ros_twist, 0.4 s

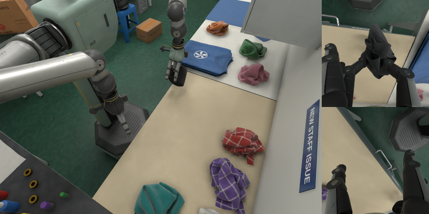R 383 -246 945, 2 0 -100, -87 50 -2, 126, tips 0 -76 145, 23 71 150, 0 74 146, -23 74 147. L 460 171 934, 0 0 -100, -4 100 0, 2, tips 0 14 143, 23 -87 142, 0 -6 142, -23 -78 145. Base. Camera 764 -501 1592, -32 49 -81, 87 49 -4

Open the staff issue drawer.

right_twist: {linear: {x: 0.000, y: 0.000, z: 0.000}, angular: {x: 0.00, y: 0.00, z: 0.00}}
right_gripper: {position: 0.126}
right_thumb: {thumb_x: 0.000, thumb_y: 0.000, thumb_z: 0.000}
right_index: {index_x: 0.000, index_y: 0.000, index_z: 0.000}
right_middle: {middle_x: 0.000, middle_y: 0.000, middle_z: 0.000}
right_ring: {ring_x: 0.000, ring_y: 0.000, ring_z: 0.000}
left_twist: {linear: {x: 0.000, y: 0.000, z: 0.000}, angular: {x: 0.00, y: 0.00, z: 0.00}}
left_gripper: {position: 0.000}
left_thumb: {thumb_x: 0.000, thumb_y: 0.000, thumb_z: 0.000}
left_index: {index_x: 0.000, index_y: 0.000, index_z: 0.000}
left_middle: {middle_x: 0.000, middle_y: 0.000, middle_z: 0.000}
left_ring: {ring_x: 0.000, ring_y: 0.000, ring_z: 0.000}
cmd_vel: {linear: {x: -0.042, y: -0.002}, angular: {z: 0.000}}
